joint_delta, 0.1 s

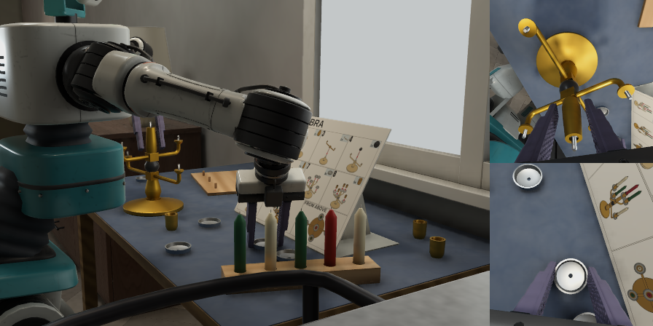R joints 59 72 -78 126 -104 58 -9, 387 -210 17, 19 35 -92, 89 -47 0, 50. L joints 117 71 -112 125 -61 73 -54, 334 196 168, -9 -41 -91, 97 -23 0, 43. Torso joints 257. Base. Camera -299 -1094 401, 57 80 -19, 81 -58 0

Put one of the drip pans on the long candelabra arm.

R510502509507512514503490 L506510505494508516490500 B500500500
